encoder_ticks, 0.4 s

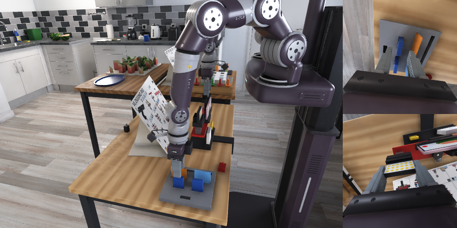R joints -12 9 50 108 1 14 12, 328 -128 215, -1 0 -100, 2 100 0, 65. L joints 32 42 43 84 -1 10 149, 361 381 98, 0 1 -100, -1 -100 -1, 38. Torso joints 801. Base. Camera 205 971 607, 26 -86 -43, -96 -27 -3
1906,2152,2612,3273,2060,2211,2189,65,2417,2530,2532,3006,2034,2167,3738,38,801,0,0,2048

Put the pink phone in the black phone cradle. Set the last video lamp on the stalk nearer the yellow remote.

1906,2167,2620,3263,2062,2197,2186,55,2417,2530,2532,3005,2033,2168,3738,38,801,0,0,2048
